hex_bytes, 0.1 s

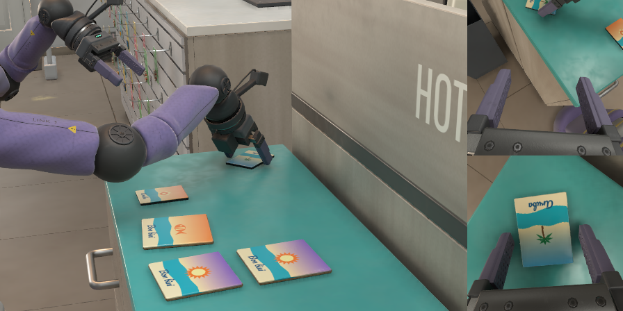R 12 425 1252, 33 82 47, 83 0 -56, 68. L -202 297 1347, 73 60 -32, -41 2 -91, 68. Camera 442, -1 32 95, 100 3 0

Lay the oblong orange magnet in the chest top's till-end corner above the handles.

81D7FE7D6800800800017800800800800800800000
